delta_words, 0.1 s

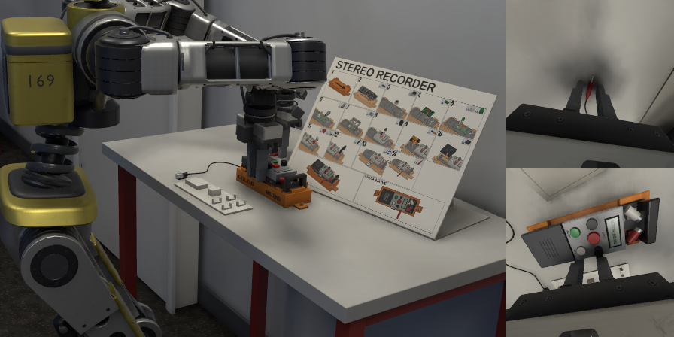R 32 570 1604, -1 100 1, 52 1 -85, 23. L 88 603 1865, 0 100 0, 61 0 -79, 24. Base. Camera 615, 1 33 94, 100 -4 0

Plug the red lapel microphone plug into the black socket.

R right 0 open 10 L down 1 close 24 B500500500
